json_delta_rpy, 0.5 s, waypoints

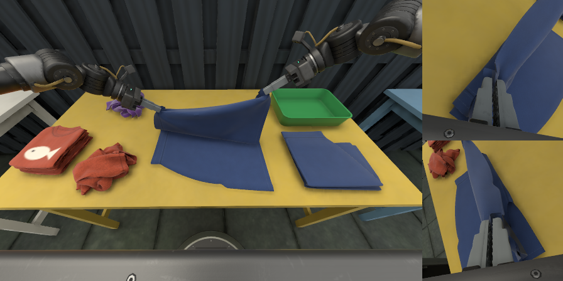R 588 -193 1057, 4 75 -66, 91 -30 -28, 3. L 615 218 960, 14 -75 -65, -92 -33 19, 4. Base. Camera 152 0 1320, 63 0 -77, 0 -100 0

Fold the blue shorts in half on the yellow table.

{"right": {"position": {"x": 32.0, "y": 1.8, "z": 15.8}, "rotation": {"roll": 3.5, "pitch": -11.7, "yaw": 9.0}, "grip": 0.00}, "left": {"position": {"x": 17.1, "y": -0.8, "z": 7.4}, "rotation": {"roll": -3.0, "pitch": -7.3, "yaw": -9.7}, "grip": 0.00}}
